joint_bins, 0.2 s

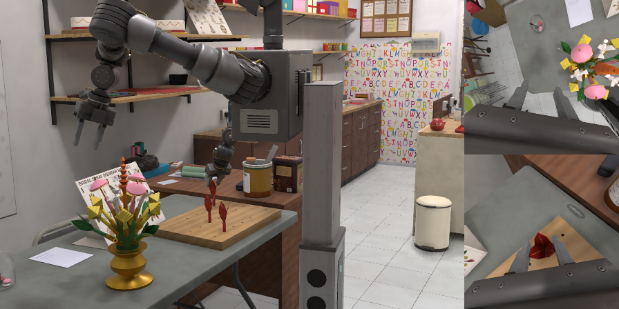R joints 64 60 -117 79 -19 -36 145, 512 -613 150, 44 -40 -80, -67 -74 0, 42. L joints 125 39 -126 117 -72 0 -57, 534 342 498, 29 17 -94, -57 -76 -31, 51. Torso joints 933. Base. Camera -422 1710 769, 33 -92 -19, -94 -34 -2

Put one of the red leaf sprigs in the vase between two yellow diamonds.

138 139 134 144 114 123 127 75 128 128 128 128 128 128 128 117 128 128 128 128
